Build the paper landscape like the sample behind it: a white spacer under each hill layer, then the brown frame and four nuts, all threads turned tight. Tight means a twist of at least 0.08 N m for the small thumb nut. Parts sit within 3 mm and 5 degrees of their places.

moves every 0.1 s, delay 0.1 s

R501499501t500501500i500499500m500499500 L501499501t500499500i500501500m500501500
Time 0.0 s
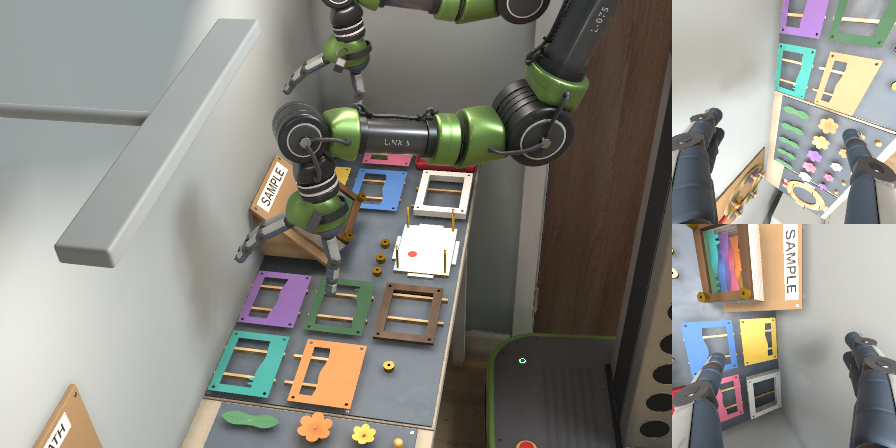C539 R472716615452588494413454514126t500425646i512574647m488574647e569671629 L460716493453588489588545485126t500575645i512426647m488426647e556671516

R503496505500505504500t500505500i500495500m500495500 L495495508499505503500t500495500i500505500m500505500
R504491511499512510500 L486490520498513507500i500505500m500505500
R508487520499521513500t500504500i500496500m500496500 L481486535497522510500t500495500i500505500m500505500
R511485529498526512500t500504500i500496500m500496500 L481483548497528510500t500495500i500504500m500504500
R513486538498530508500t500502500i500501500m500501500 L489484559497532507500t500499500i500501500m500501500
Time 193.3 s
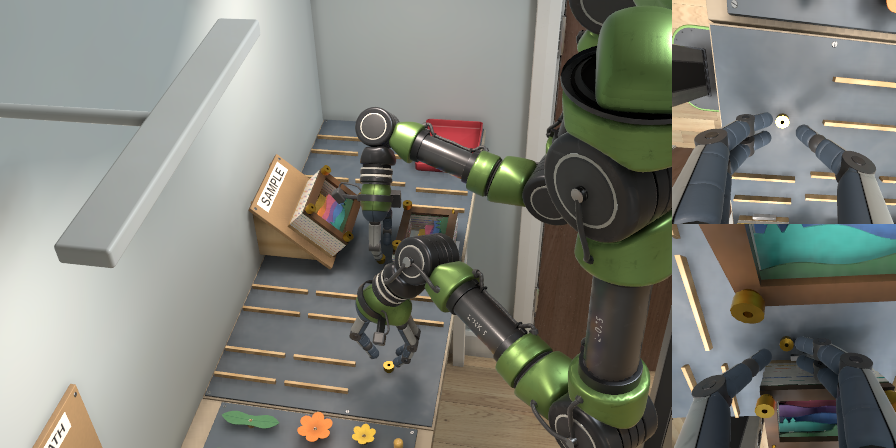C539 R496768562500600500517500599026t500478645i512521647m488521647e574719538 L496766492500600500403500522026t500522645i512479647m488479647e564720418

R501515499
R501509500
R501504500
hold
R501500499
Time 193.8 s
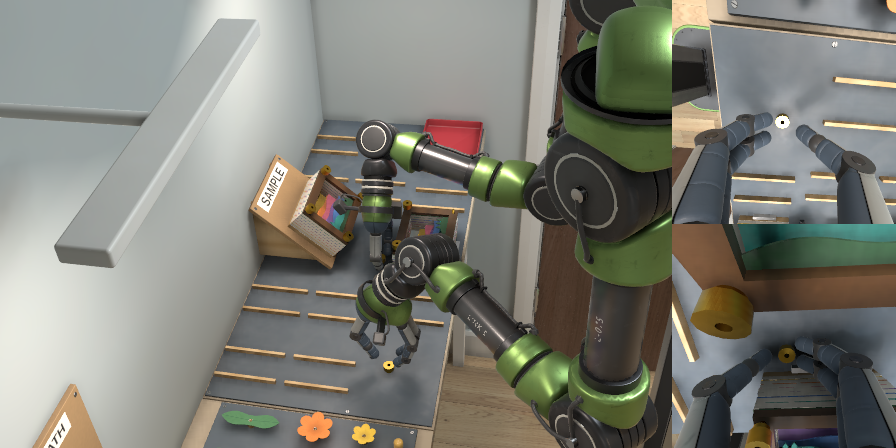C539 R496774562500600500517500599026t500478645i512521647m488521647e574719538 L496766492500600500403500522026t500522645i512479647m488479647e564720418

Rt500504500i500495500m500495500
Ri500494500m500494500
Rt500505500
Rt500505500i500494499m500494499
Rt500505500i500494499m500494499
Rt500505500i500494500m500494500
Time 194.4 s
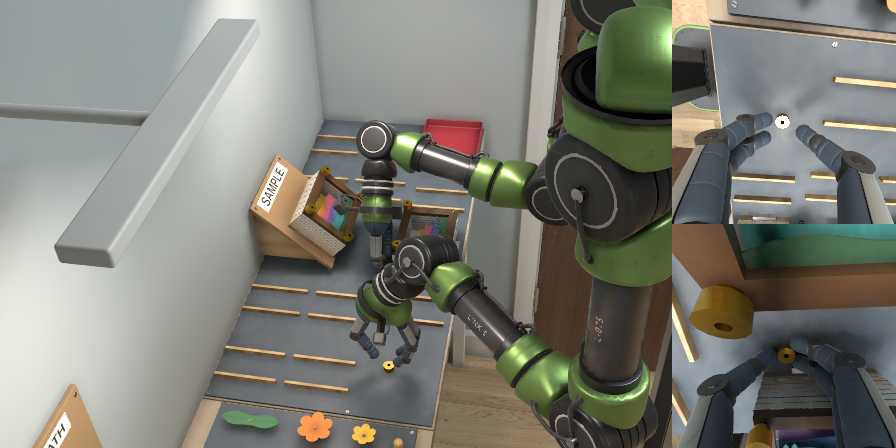C539 R496774562500600500517500599015t500483645i512515647m488515647e574719538 L496766492500600500403500522026t500522645i512479647m488479647e564720418

Rt500501500i500499500m500499500
Rt500504498i500498499m500498499
R501499500t500505497i500497498m500497498
R501494500m500496498
R501486500t500505498i500496498m500494498
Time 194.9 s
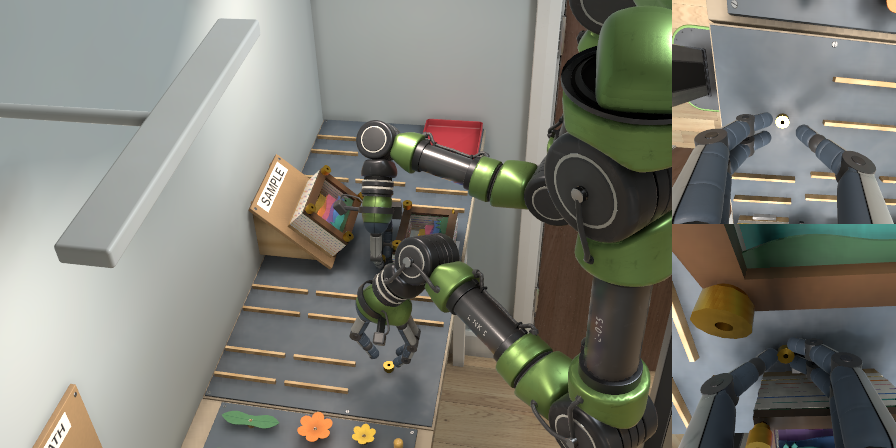C539 R496774562500600500517500599010t500485645i512512647m488513647e574719538 L496766492500600500403500522026t500522645i512479647m488479647e564720418

R500473500t500505499i500496499
R500463501500501500500
R501458501500504500500
R502460501500508500500t500503499i500497499m500497499
R504468502500511500500
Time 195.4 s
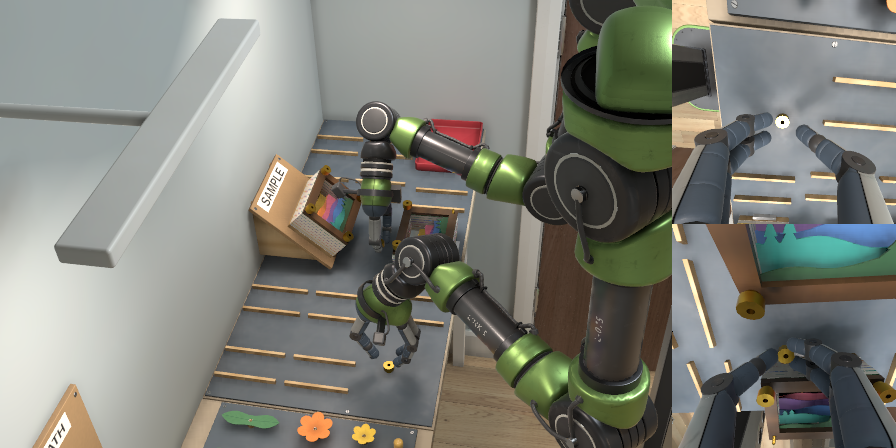C539 R496762563499600500518500598009t500486645i512512647m488512647e574719538 L496766492500600500403500522026t500522645i512479647m488479647e564720418

R508477504500512499500
R512487506500511499500t500504499
R515494507500510500500
R516499507500513500500
R516499507500517500500
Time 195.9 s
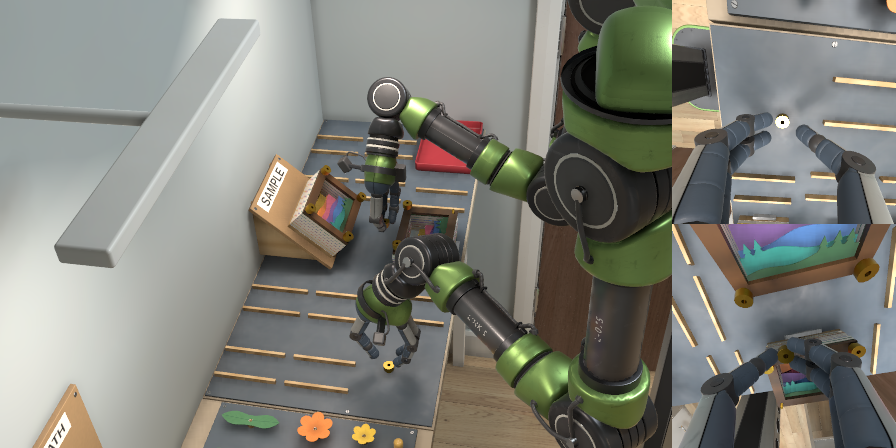C539 R499753565500600500534500594010t500485645i512512647m488513647e576719537 L496766492500600500403500522026t500522645i512479647m488479647e564720418

R516500508500521500500
R516499508501522500500
R516500508501523500500
R516499508501522500500
R516499508500522500500
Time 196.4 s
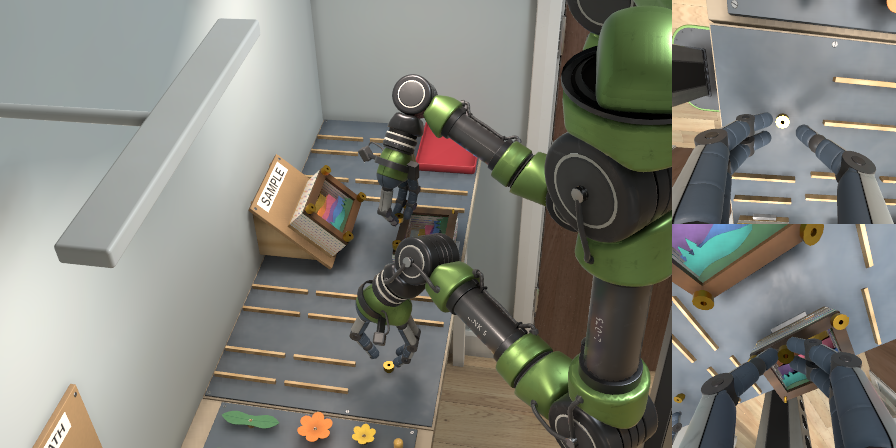C539 R506753568500600500561500579010t500486645i512512647m488513647e584720532 L497766492500600500403500522026t500522645i512479647m488479647e564720418

R517499507500522500500
R517500508500523500500
R516500507501522500500
R516499508501522500500
R516499508501522500500
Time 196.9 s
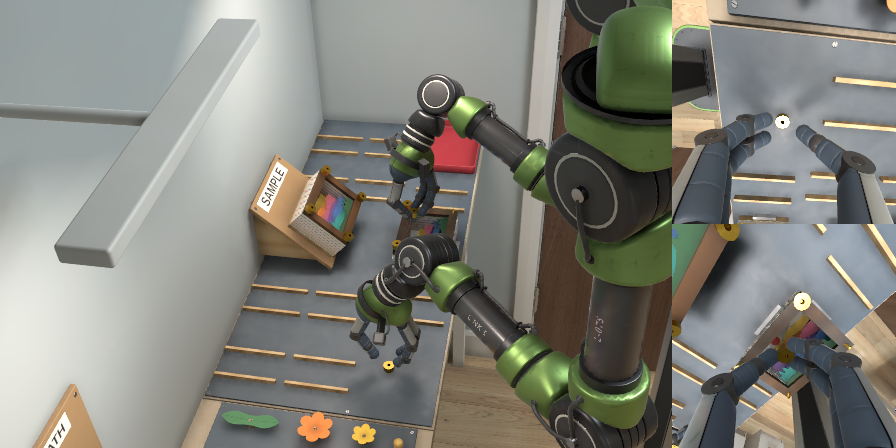C539 R514753572500600500585500553010t500486645i512512647m488513647e591720526 L497766492500600500403500522026t500522645i512479647m488479647e564720418

R516499508500522500500
R516500507500522500500
R517499507500522500500
R517499507500522500500
R516499508501522500500
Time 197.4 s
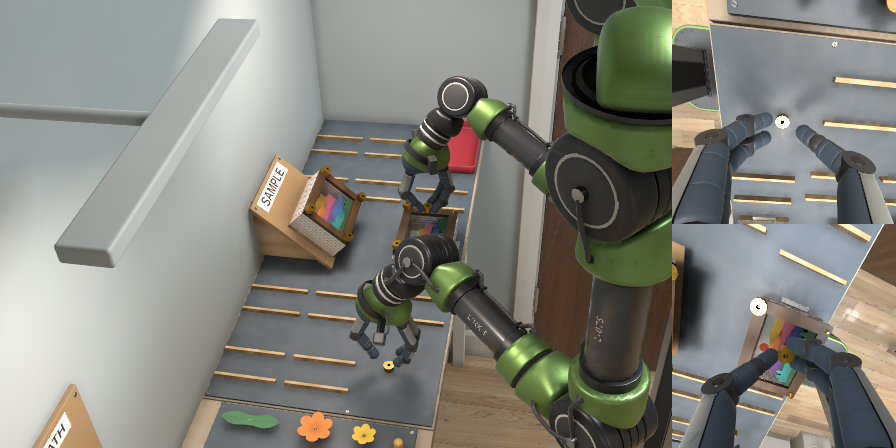C539 R521753575500600500598500521010t500486645i512512647m488513647e597719520 L496766492500600500403500522026t500522645i512479647m488479647e564720418

R516500508501522500500
R516499508501522500500
R517500508500521500500
R517502508500517500500
R517505508500510500500
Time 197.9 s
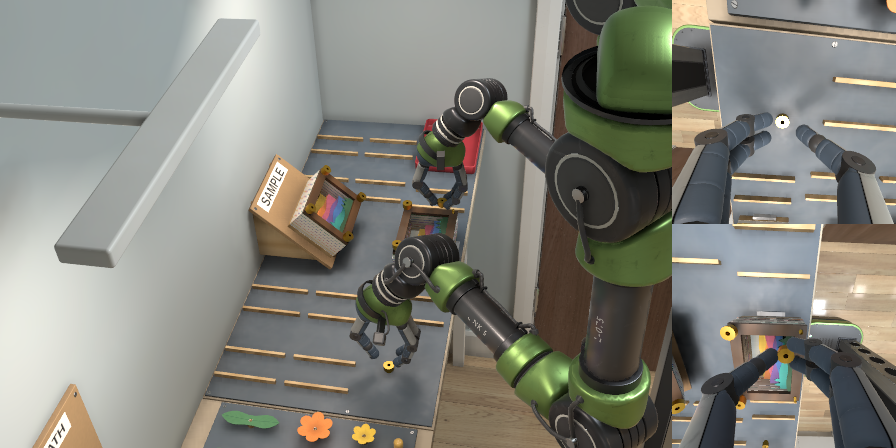C539 R528753579500600500599500487010t500486645i512512647m488513647e601717514 L496766492500600500403500522026t500522645i512479647m488479647e564720418

R512507506501505500500
R507508503
hold
R501502500
hold
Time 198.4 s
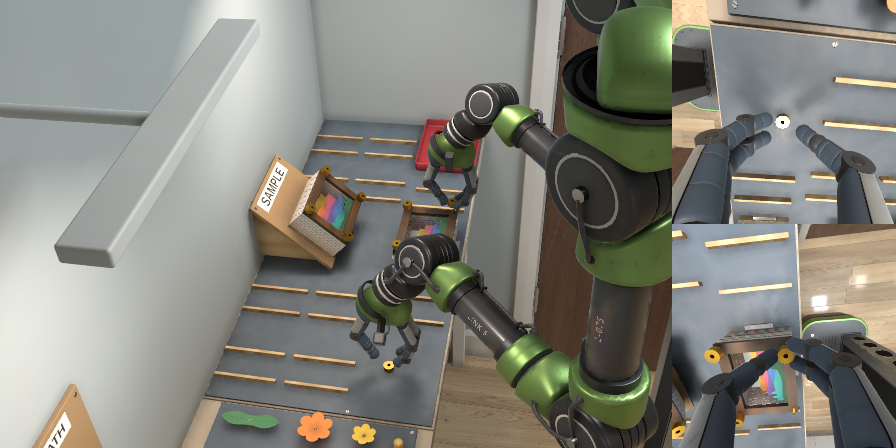C539 R533756581500600500597500478010t500486645i512512647m488513647e602716510 L497766492500600500403500522026t500522645i512479647m488479647e564720418

R501500499
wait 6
R500500500
hold
hold
hold
hold
R502501499
R503502500
R503503500
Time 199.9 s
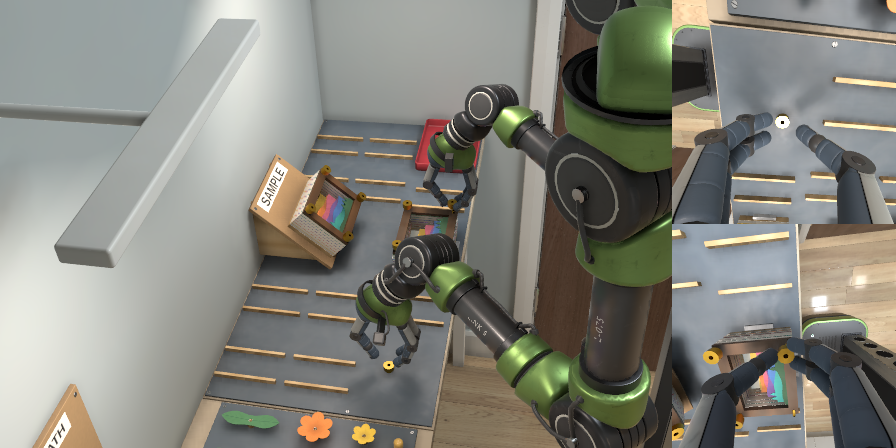C539 R533756581500600501598500478010t500486645i512512647m488513647e602716510 L497766492500600500403500522026t500522645i512479647m488479647e564720418

R501503500
R501504499
R501504499
R501504499
R500503500
